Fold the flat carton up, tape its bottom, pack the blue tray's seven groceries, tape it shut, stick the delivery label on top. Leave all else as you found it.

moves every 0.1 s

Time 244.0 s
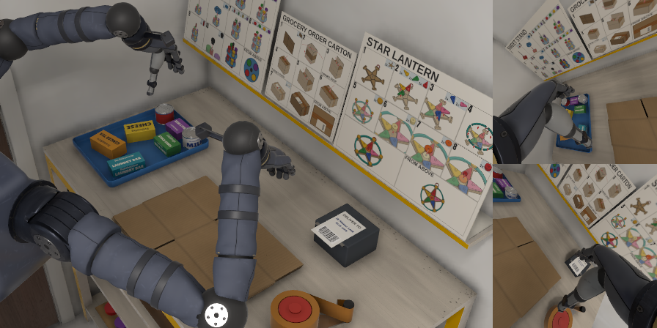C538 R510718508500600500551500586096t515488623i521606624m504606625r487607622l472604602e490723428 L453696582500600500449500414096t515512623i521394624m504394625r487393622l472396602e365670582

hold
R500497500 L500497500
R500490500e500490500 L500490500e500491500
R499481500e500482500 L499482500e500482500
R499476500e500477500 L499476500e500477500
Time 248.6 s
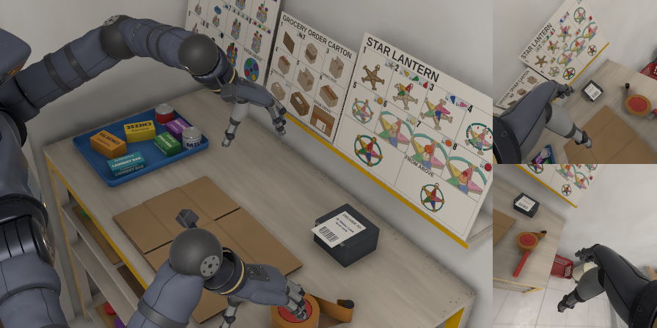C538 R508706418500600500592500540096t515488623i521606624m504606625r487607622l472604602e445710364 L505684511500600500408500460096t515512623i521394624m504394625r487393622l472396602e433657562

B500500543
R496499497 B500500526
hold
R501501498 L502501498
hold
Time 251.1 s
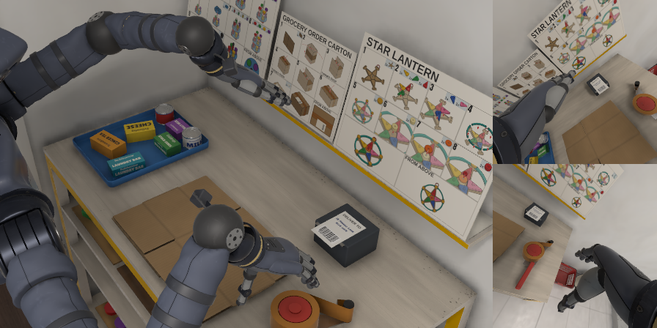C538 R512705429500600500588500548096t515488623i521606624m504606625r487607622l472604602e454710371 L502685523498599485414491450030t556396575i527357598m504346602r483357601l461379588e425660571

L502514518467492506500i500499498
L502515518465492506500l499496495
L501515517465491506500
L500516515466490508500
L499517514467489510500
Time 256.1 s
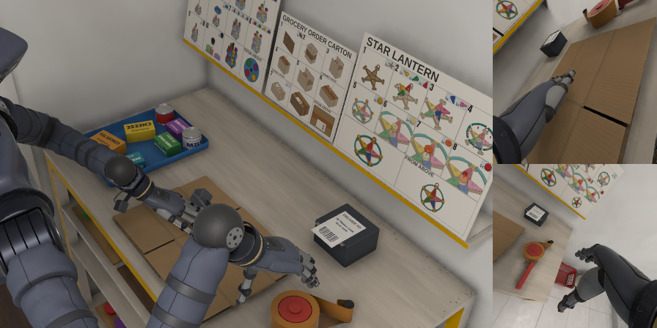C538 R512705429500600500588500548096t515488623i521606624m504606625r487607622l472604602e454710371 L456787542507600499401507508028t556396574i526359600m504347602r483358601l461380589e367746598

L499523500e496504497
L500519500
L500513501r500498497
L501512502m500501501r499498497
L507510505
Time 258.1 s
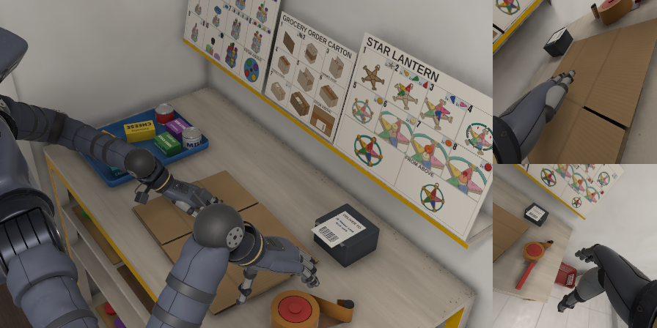C538 R512705429500600500588500548096t515488623i521606624m504606625r487607622l472604602e454710371 L467785549507600499401507508029t556396574i527356597m504347602r482355597l461379588e374743599

R501509508501502501500t500510501i500490501m500489500r500489500l500492504 L495499508500501500500i500500499
R503519518502504502500t500511501i500489501m500488500r500488500l500492504 L490499518500504500500e485486514
R505531529502505503500t500513500i500487500m500488500r500488500 L484500527500506500500i500501500e477479520
R506539538503506504500t500504501i500499500m500499500r500495500l501496502 L481500532500507500500
R505536536503506504500t500517501i500492501m500495500r500495500l501495502e503469496 L482501530499507500500i500500501
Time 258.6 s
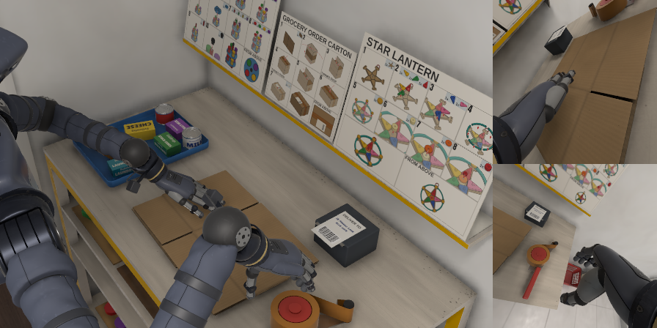C538 R514718441495600503591503541076t515502624i521592625m504593625r488593622l472596607e455707370 L461785559507600499402507516029t556396574i527357597m504347602r482355598l461379588e365735606

R504528527502504502500t500502500i500499500m500499500e505475499 L485500525499506500500
R503524521501503501500t501517499i500490500m500494500l500497501e511504508 L487500521500505500500
R504524521501503501500t502528495i500485499m500492499e516528517 L487500521500505500500
R506531529501502502500t500495500i500501500m500498500 L484500528500506501500i500500499
R507540538t499486500 L479500537500508501500
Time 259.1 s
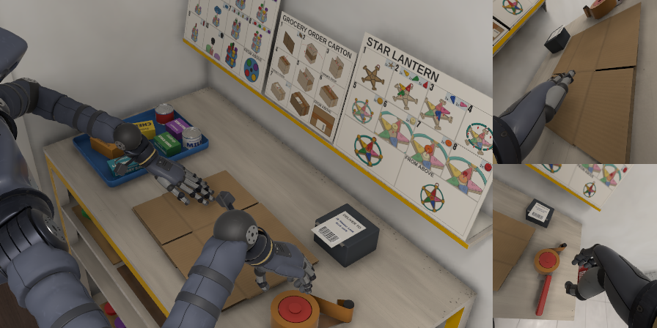C538 R516733454491599506593506535042t516526623i521579626m504586625r488590622l472591608e461711376 L453785572507600498404507527029t556396574i527357597m504347602r482355598l461379588e354725612

R506544544 L476500541500510500500i500500499
R505545544499500500500 L475500542500510500500
R505545543498498499500 L475500541500510500500
R506545542498496497500 L476500541500510500500
R506546542498494495500 L477500539500509500500
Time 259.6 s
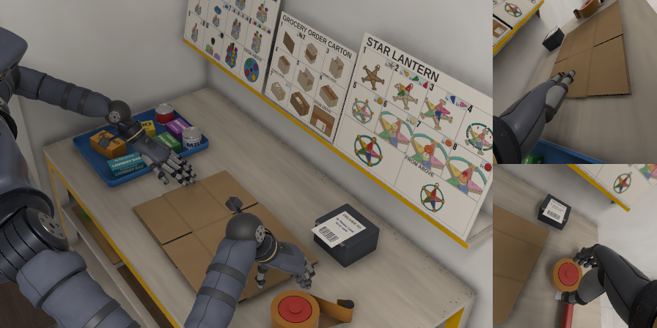C538 R520758478492600503592506538069t515505624i521589626m504589625r488590622l472591608e469732397 L440785595507600497410507544029t556396574i527357596m504347602r482355598l460379588e341713615

R506545542498493494500 L478500536500509500500
R505538536499494495500 L481499530500508500500
R503529528499495496500 L485499524500506500500
R502517515499497497500 L491500515500504500500
R501507504500499498500 L497500505
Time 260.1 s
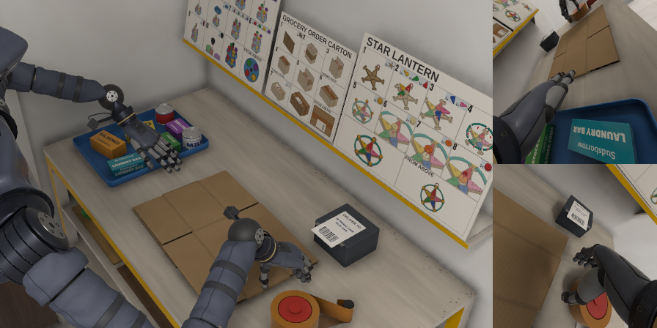C538 R522776495499600499588501547069t515505624i521589626m504589625r488590622l472591608e469742411 L431785610507600496416508554029t556396574i527357596m504347602r482355598l460379588e337710615

hold
hold
hold
hold
R499511501 L502513497
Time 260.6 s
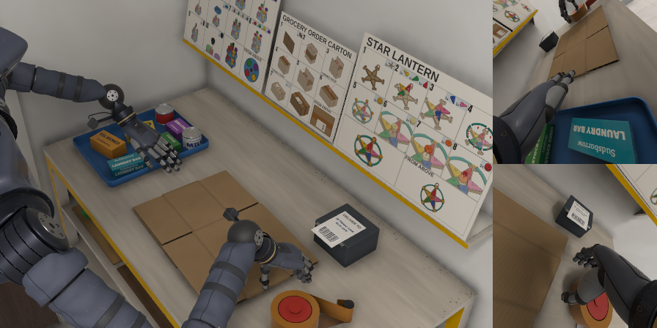C538 R522776495500600500588500547069t515505624i521589626m504589625r488590622l472591608e469742410 L431785610507600496417508555029t556396574i527357596m504347602r482355598l460379588e337710615

R498522501 L504524494500500501500
R498524501 L505528493
R499519501 L506525494
R499512501 L504518495
R499506500 L502510497m500501501
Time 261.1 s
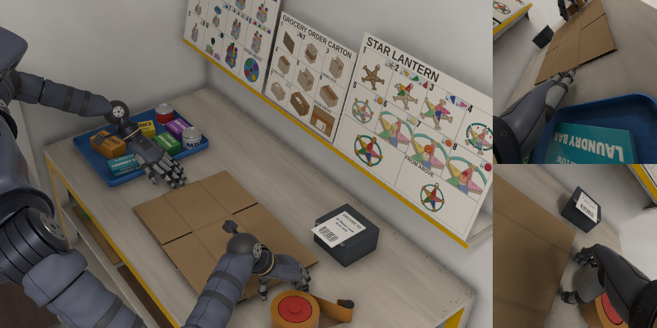C538 R522786496500600500588500547069t515505624i521589626m504589625r488590622l472591608e466745411 L433797607507600496417508555031t556396574i527356596m505344599r482355597l460379588e341717614

R500502500 Lm500501502r500499499
Li500501502m500503505
L500504499r500500499
Lm500504505
R500500500
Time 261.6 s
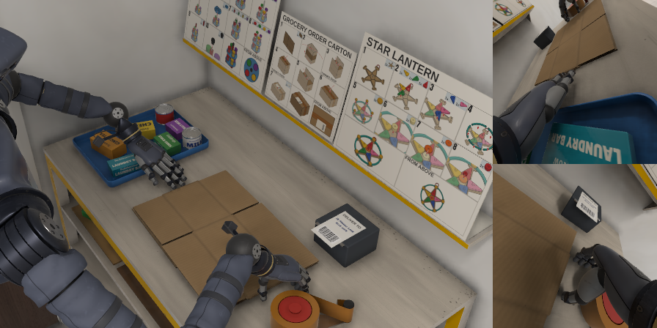C538 R521786496500600500588500547069t515505624i521589626m504589625r488590622l472591608e466746411 L434797607508600495417510554031t556396574i527356597m504344599r482354596l460379588e341718614

R499502502 L500503498i500501501m500504505r500501502
R498504504 L500503497501500503500m500505505
R497504506 L500503497
R496502507 Lm501503503r500501501
R496500507 Lm501504504r500499499
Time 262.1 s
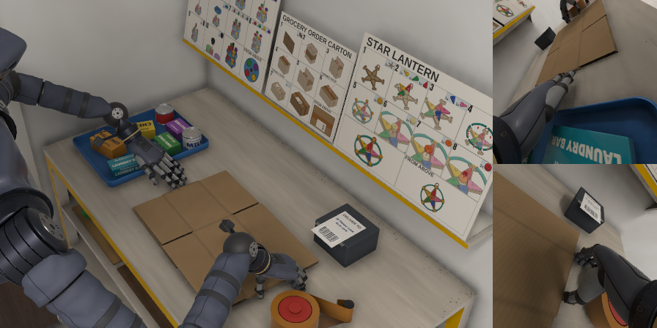C538 R520787498500600500588500547069t515505624i521589626m504589625r488590622l472591608e466747412 L434797606509599495416510554029t556396574i527357597m503346602r482355598l460379588e341718614

R498500505 Lm502503502r500499499
R499498504 Li500499499m502504504r500500499
R499495503t502499500 Lm502503502r500499499
R499491503t503499500i501500499 Lm502504503r500500499
R498486503t504499500 Lm502503501r500501500
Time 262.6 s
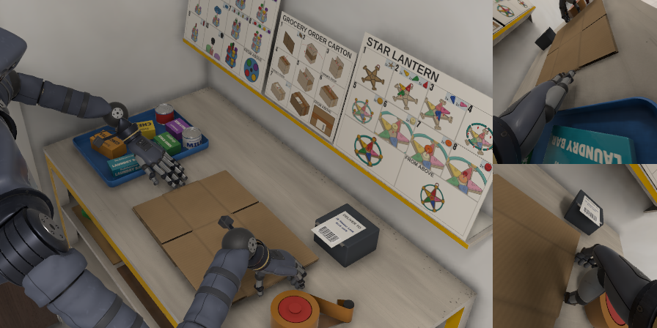C538 R519785499500600500588500547069t513505624i520589625m504589625r488590622l472591608e466747413 L434797606509599495416510554030t556396574i527356596m504347602r482354596l460379588e341718614

R498481505 Lm502501499l500501500
R497475507t505499500e509492503 Lm502500498
R494469510 Lm503502499
R491464514t506499501 Lm503498496l499496495
R487459521t507499501 Lm503501501r500500501
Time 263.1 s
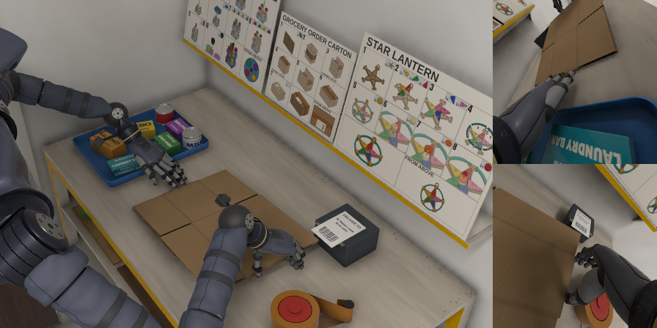C538 R518769502501600499589500546069t510505624i519590625m504589625r488590622l472591608e471743416 L434797606508600495416509553030t556396574i526355595m503347599r482355597l461381590e341718614

R483457527t509499501i503500501 Lm504501502
R477460534t512498500 Lm504501503
R472464541t515497500i506499501 Li501501500m505500501
R468472548t519496501i508497501 Lm506496497
R469478549t517496500i507496501 Li503501500m507497497
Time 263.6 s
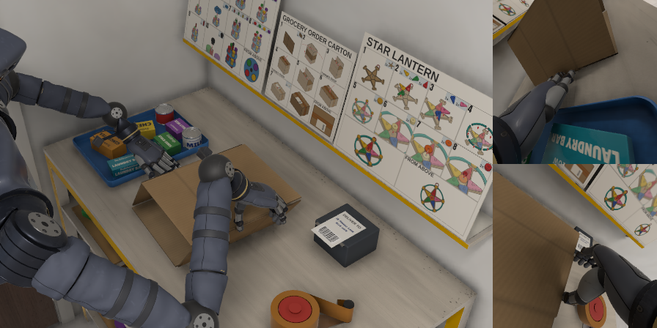C538 R507749519501600500588499547071t515503624i522590625m504589625r488590622l472591608e477739434 L434797607509599494416511553030t556396574i525354593m504347601r482355598l460379588e341718614

R471484546t512498500e504493546 Li503502502m505498499
R471495545 Li503501502m504500501
R472501543t505500500i498501500 Li503500501
R471507544t502501500i497501499e494495538 Li501500501
R472513544t500502500e500487531 L500503497i500501502
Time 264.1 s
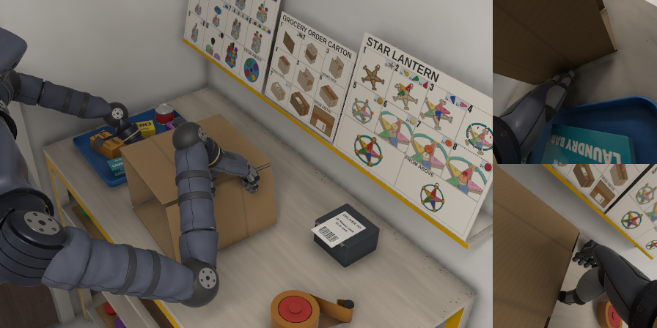C538 R491748543500600500588500547072t523502624i522589625m504589625r488590622l472591608e477736457 L434797606508600495416509553031t556396574i528356596m505344599r482355597l460379588e341718614

R474518542t499502501e499487528
R477524537t497502500e491497527 L499503497m503503504r501500500
R480527532t496502500 Li499503503
R485525524t496502500 L499503498i499504504m503504505
R491517514t497501500 Li499503503m502505506r501501501
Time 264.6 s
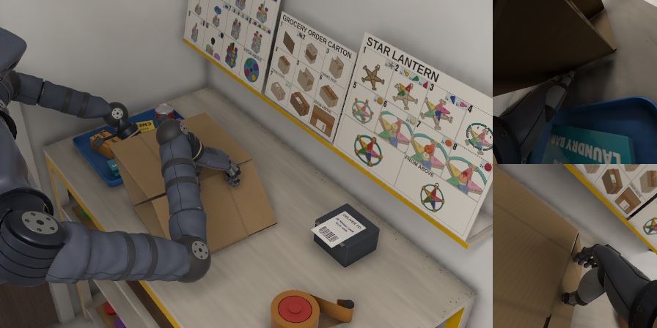C538 R481758559501600500588500547070t512504624i519589625m504589625r488590622l472591608e472734471 L434797606508600495416509553029t556396574i527358598m504346601r483355597l460379588e341718614

R498505501t502502501i501501501 Li500500499r500501501
R507494489t506501501i502500501
R518481475i503499501 Li501499498r499500500
R526472461t504500500i501499500e527481464
R530473453t502500500e528479456 L498499498i500501501m502506506
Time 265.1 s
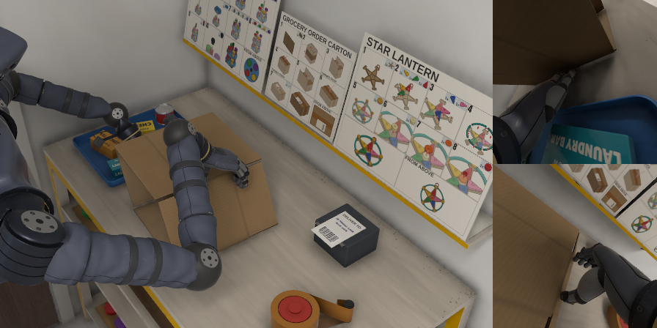C538 R488750547501600500588500547069t517505625i521589626m504589625r488590622l472591608e478731463 L434797606508600495416510554030t556396574i527357596m505345600r482355597l460379588e341718614

R532479451t499500500e520486453 L497493500i500500501m502506507
R532487453e512494453 L494477505m502506507
R530493455t498499500e508496453 L491460509i500499500
R524498461 L491448510m498499498
R519500468 L493444507m498496496l500501500
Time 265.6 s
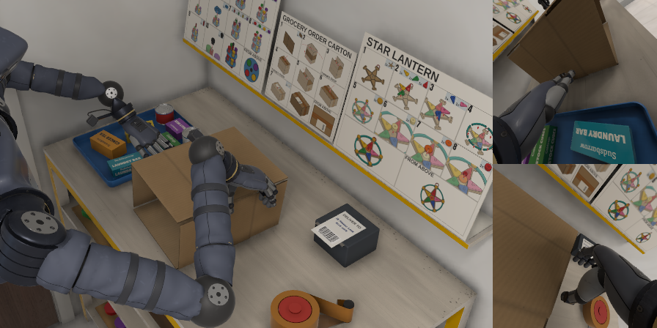C538 R503745524500600500588500547070t515504625i521589625m504589625r488590622l472591608e485727438 L430779609506600496416507554028t556396574i527356597m506350606r482355598l460379588e336709615

R514502477 L495452505
R510502485 L497465504m499498498l500498497
R505501494 L498482503m499499499
Lm499499498
R500500500 L500500500m500500499
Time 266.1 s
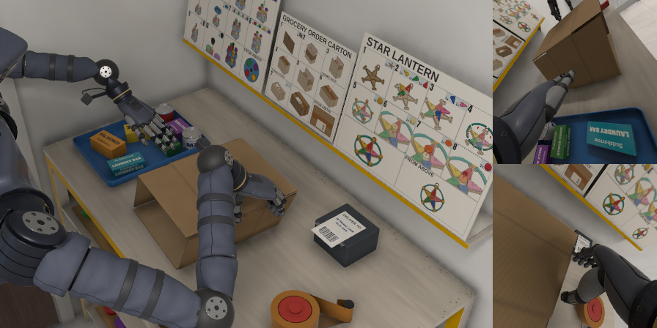C538 R507746518500600500588500547070t515504625i521589625m504589625r488590622l472591608e484727431 L429766611506600496416507554030t556396574i527356597m504346602r482355598l461380589e332703615

Lm500499499
Lm500498498
hold
R500500499 L500501499m500498498
R503498492501499499500 L503507499503503504500
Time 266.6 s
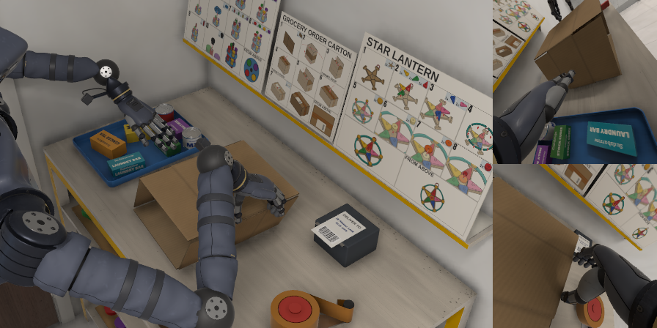C538 R507746518500600500588500547070t515504625i521589625m504589625r488590622l472591608e484727431 L429766611505600497417506555030t556396574i527356597m504345601r482355598l461380588e332703615

R505496485502497497500 L506515498506507509500e520511504
R507496480502497497500 L510524496510510514500e532516505
R508496479501497497500 L512529495514511517500e541519504
R508495480500500499500 L509531496511508513500e532517501
R507495481499502502500 L505529497506503506500e518512499
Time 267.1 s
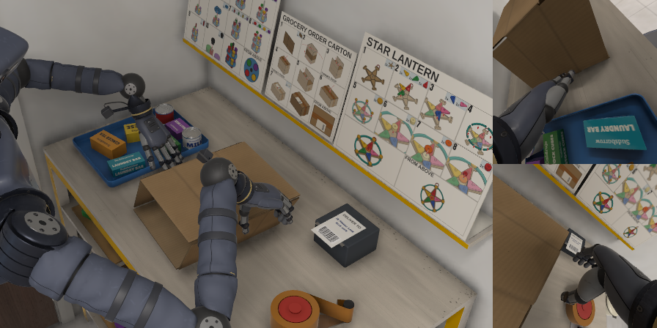C538 R511743507504600502587496550070t515504625i521589625m504589625r488590622l472591608e483726419 L433781610482597515428477565030t556396574i527356597m504346601r482355598l461380588e348711617

R506495482499504504500 L501524498
R507494482499504503500 L500517498
R505496488499502502500 L500509499
R502499495499501501500
hold
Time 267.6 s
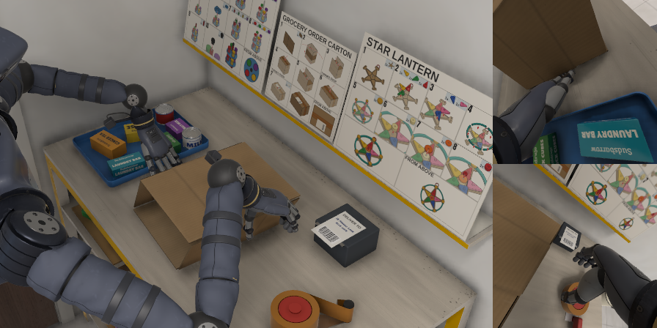C538 R513742501500600500589500546070t515504625i521589625m504589625r488590622l472591608e483723415 L433787609482597516428476565030t556396574i527356597m504346601r482355598l461380588e350714616

hold
L503500495
L507500488
L512500481
L514500478m500500499
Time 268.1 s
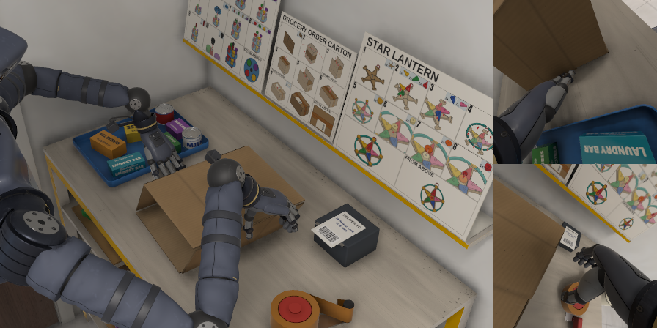C538 R513742501500600500589500546070t515504625i521589625m504589625r488590622l472591608e483723415 L437787603482597516428476565030t556396574i527356597m504346602r482355598l461380588e353715616

L513500480m500501500
L508498486m500499499
L501491497m501498497
L495484507
L493479512m500497496
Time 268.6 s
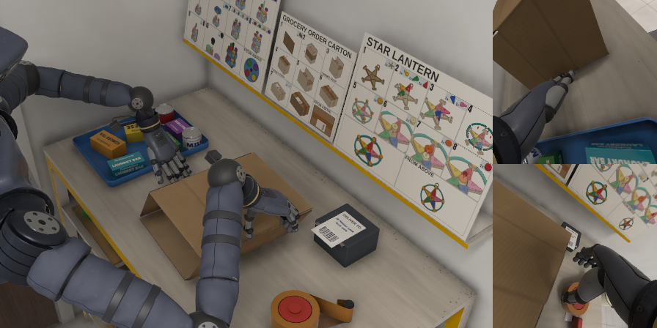C538 R513742501500600500589500546070t515504625i521589625m504589625r488590622l472591608e483723415 L438782601482597516428476565029t556396574i527356597m505347602r482355598l461380588e355716616

L493479511m500500499
L495487507
L498496502m500501501
hold
hold
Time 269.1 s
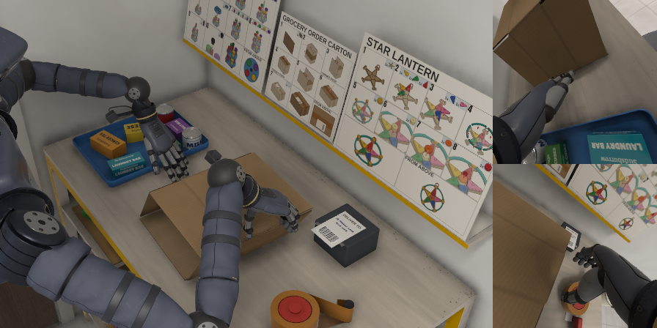C538 R513742501500600500589500546070t515504625i521589625m504589625r488590622l472591608e483723415 L437778603482597516428476565030t556396574i527356597m504346601r482355598l461379588e352713617

R500505500 L500504500499506495500
R501510500 L499509499496511489500
R501512500500499500500 L497516499489508483500
R500512500 L497520500483502480500
R500513500 L498518502483495486500
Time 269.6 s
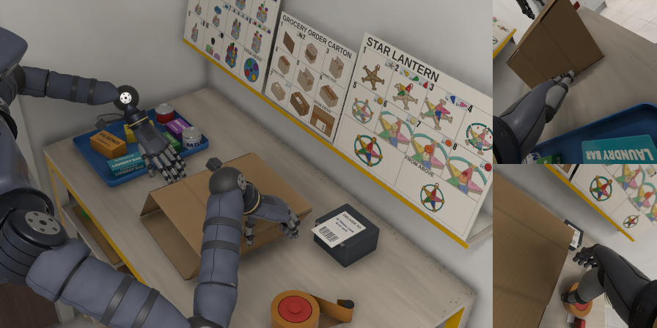C538 R514747501500600500588500547070t515504625i521589625m504589625r488590622l472591608e481725414 L437785602509600499432507573030t556396574i527356597m504346602r482355598l461379588e345715615

R500512500 L500513502486490494500
R501508500 L501506500492493498500
L500502499
hold
R499499500 L499500500500500501500
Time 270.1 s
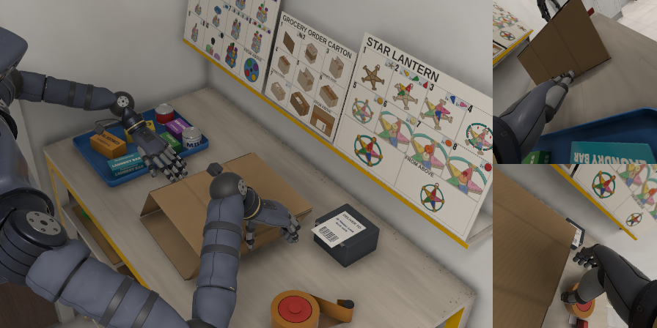C538 R514750501500600500588500547070t515504625i521589625m504589625r488590622l472591608e481727413 L437787602512599490427516566030t556396574i527356597m504346602r482355598l461379588e343718614

hold
hold
R500496500 L503512497e505503500
R500493501 L505523494
R500495502 L505527492
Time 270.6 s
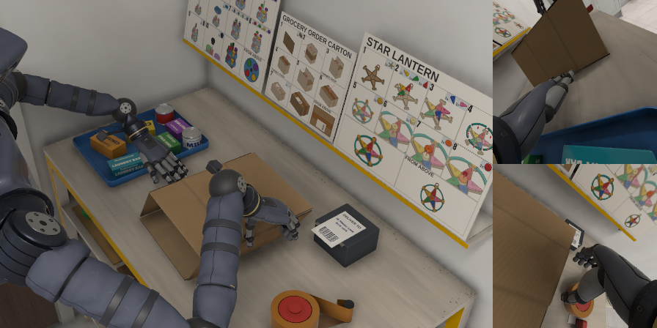C538 R514748502500600500588500547070t515504625i521589625m504589625r488590622l472591608e481726414 L439793600511599489427516566030t556396574i527356597m504346602r482355598l461379588e345719614

L504525493
R499501500 L503518494
R499503500 L502510496
L500506498i500503503m500502503
Lm500503504
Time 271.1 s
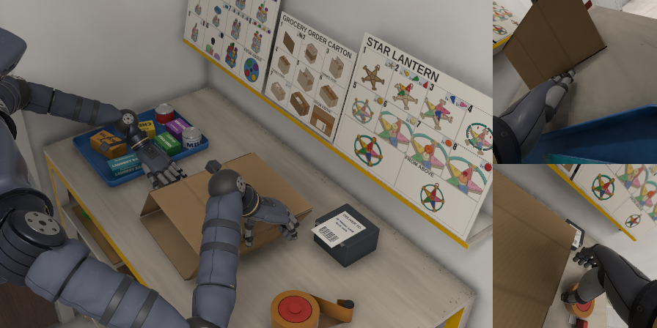C538 R513749502500600500588500547070t515504625i521589625m504589625r488590622l472591608e481726414 L440799598513598489427517566031t556396574i527356597m504344599r482355597l461379588e347724612

Li500503502
Li500501500m500504505r501501501
L499503499m500505505
R499502502 L500503498i500501501m500504504
R498504504 L501503497i500499500m500504505
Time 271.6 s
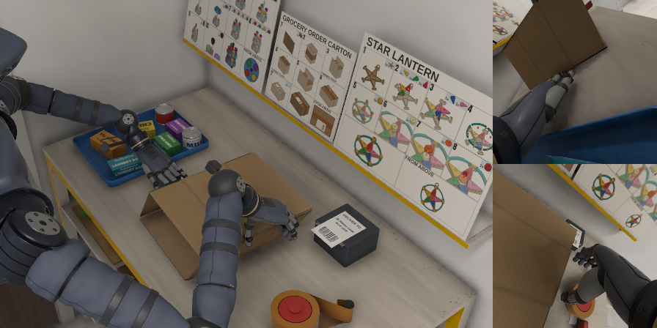C538 R513749503500600500588500547070t515504625i521589625m504589625r488590622l472591608e481727415 L440799598513598488427518566030t556396574i527357596m504345600r482355597l461379588e347724612

R496503506 Li500499500m500505506
R496501507 Li500501501
R496500507 Li500501501r500501501
R496500507t501502500i500498500m500499500 L499503499m501506506
R492496514t501508500i500495500m500497500 Lm501506506r500501502
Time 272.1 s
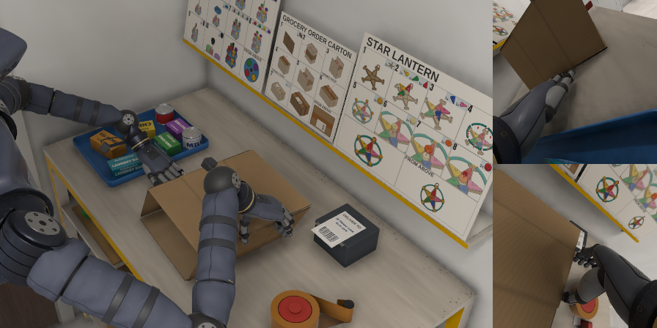C538 R511749506500600500588500547069t514505625i521588625m504589625r488590622l472591608e481728418 L441799598514598488427518566030t556396574i527356596m504346601r482355597l461379588e347725612

R487492522t501513500i500493500m500496500e506498522 Lm501506507
R479491534t501510500i500496500m500498500e508497534 Lm501506507
R473492543t501503500i500499500e506501545 Lr500499500
R471499547t500497500i500502500m500501500 Lr500501501
R471507546t500494500i500503500m500502500 Lr500502502
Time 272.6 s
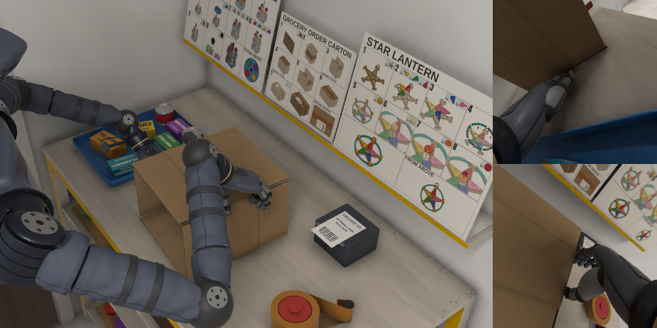C538 R498747527500600500588500547057t515513625i521584625m504587625r488590622l472591608e484728438 L441799598514598488427518566030t556396574i527356597m504346601r483356599l461379588e347725612

R471515545t500494500i500503500 Lr500501500
R472520543i500503500 Lm502506507r500499499
R475527540t501496500m500501500 Lr500499498
R478532536 Lr500499497l500501500
R484530526e488510518 Lr500499498
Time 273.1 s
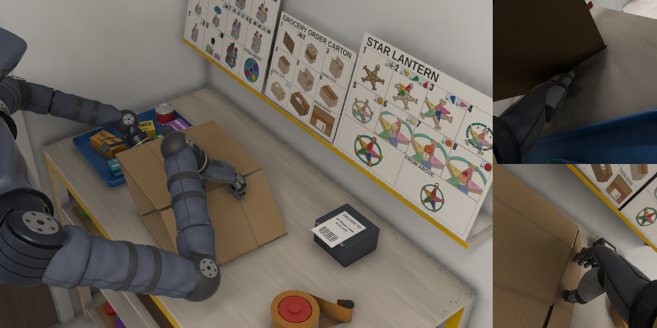C538 R485759548501600500589500546066t510507624i519588625m504588625r488590622l472591608e478734459 L441799598514598488427518566029t556396574i527356597m504347602r483356599l461380589e347725612

R491522514t501498500i500501500 Lm501506506r499499497
R497512502 Lr499499496l499496495
R505499492 Lm503504504
R516484478 Lr500499497
R524471463t505498500 Lm503506506r500499500
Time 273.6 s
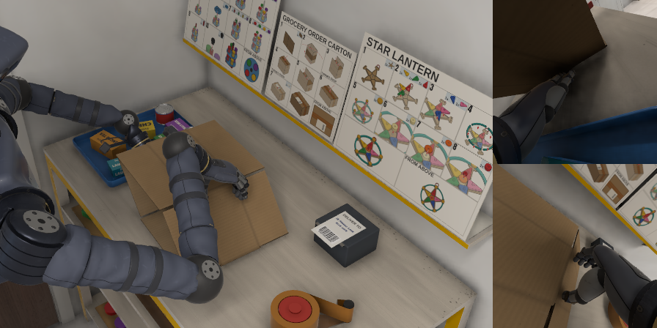C538 R488755543500600500588500547067t515506625i521589625m504589625r488590622l472591608e479734457 L441799598514598488427519565031t556396574i527356596m506345600r482355596l461380588e347725612

R530469452t501498500i501500500m500501500e517485457 L498500499
R532476449e514486452 L497495500m501508508
R533485450e508490450 L495480505
R531492453e503492450 L493462511m501506506
R526497459 L493447512m499499499
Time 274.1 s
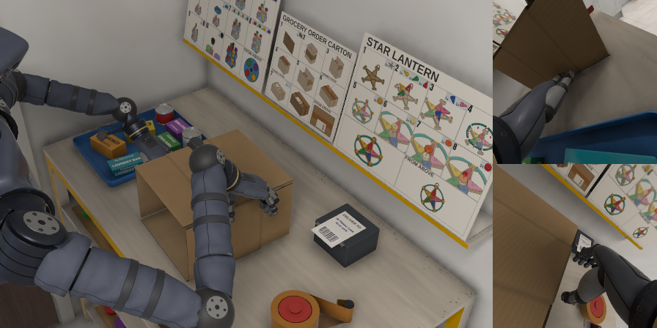C538 R504745516500600500588500547070t515504625i521589625m504590625r488590622l472591608e484728431 L438788601512599489427516566026t556396574i527356596m506353608r482355597l461379588e344719614

R520499466 L494442508m498495496
R515500476 L496450506500500500500m498495495
R511502484 L497464505m499496496
R506502493 L498481503
hold
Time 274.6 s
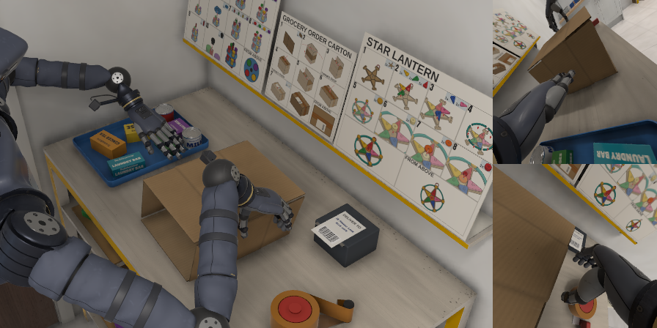C538 R510746507500600500588500547070t515504625i521589625m504590625r488590622l472591608e483726419 L437768603512599490427516566030t556396574i527356596m504347602r482355597l461379588e339710616

hold
L500500500
hold
Lt502501501i500502502
Lt517516510i498509510m500506506r501502502
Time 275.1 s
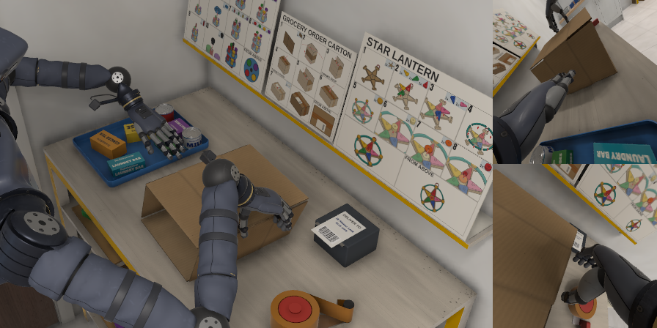C538 R510746507500600500588500547070t515504625i521589625m504590625r488590622l472591608e483726419 L437768603512599489427516566030t557397575i527357598m504346602r482355597l461379588e339710616

Lt522544528i496520518m500520515r502508509l501499499
Lt504573543i495528522m500531518r503518515l505506507
Lt463591543i496528518m500536517r504531520l509512512
Lt446576525m500523509r503524514l509514512
Lt455548507i499511505m500517504r502517508
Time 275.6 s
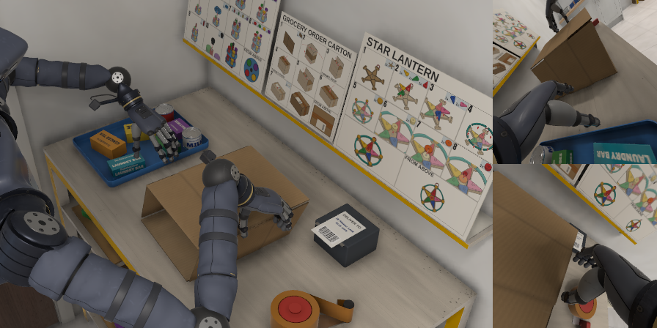C538 R510746507500600500588500547070t515504625i521589625m504590625r488590622l472591608e483726419 L437768603512599489427516566093t534497626i521391623m504387624r487385619l470392600e339710616

Lt474523497r501510503
Lt488510498r501507502l501502502
R502499496503500502500t500497500i500503500m500502500r500503500l500502500 L506496501497499500500t493495500i500508501m500509500r501511501l501506504
R505498490508499505500 L517488503492496500500t496492501i500512501m500513501r500513501l502509505e514503502
R510497483514499508500r500502500 L531479504486492500500t498487501i500512500m500513500r500512500
